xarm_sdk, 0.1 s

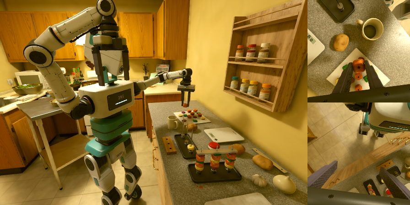R 323 -185 1384, 0 0 -100, 0 100 0, 128. L 417 435 1087, 0 0 -100, -99 -12 0, 35. Base. Camera 779 -590 1487, -51 79 -33, 84 54 -2
right.set_servo_cartesian([323.2, -185.2, 1383.6, 180.0, 0.0, 180.0])
right.set_gripper_position(850)
left.set_servo_cartesian([416.7, 434.6, 1086.5, -179.8, -0.1, -83.2])
left.set_gripper_position(234)
base.move(0.0, 0.0, 0.0)

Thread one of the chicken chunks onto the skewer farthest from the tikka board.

right.set_servo_cartesian([323.3, -185.2, 1383.4, 180.0, 0.0, 180.0])
left.set_servo_cartesian([439.2, 390.7, 1101.5, -179.8, -0.1, -90.7])
left.set_gripper_position(223)
